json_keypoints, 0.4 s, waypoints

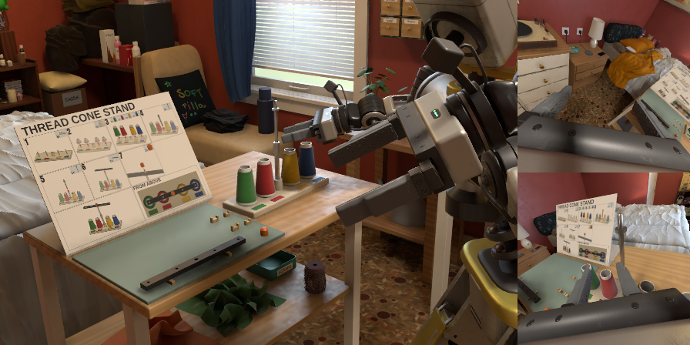R 334 -476 977, 95 -15 -29, -14 -99 4, 44. L 298 381 1184, 88 -9 -46, -3 -99 12, 110. Base. Camera 371 958 1407, 2 -94 -34, -100 -1 -4
{"right": {"points": [220.6, -458.3, 1011.7, 338.8, -444.9, 976.1, 329.6, -507.7, 978.8]}, "left": {"points": [192.6, 391.4, 1239.0, 296.4, 316.6, 1191.6, 300.6, 445.6, 1175.6]}, "base": [0.0, 0.0, 0.000]}

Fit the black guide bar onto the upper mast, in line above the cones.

{"right": {"points": [300.6, -367.0, 987.4, 395.1, -315.7, 925.4, 410.8, -377.0, 931.1]}, "left": {"points": [192.7, 391.4, 1239.1, 296.5, 316.6, 1191.6, 300.8, 445.5, 1175.6]}, "base": [0.1, 0.1, 0.000]}
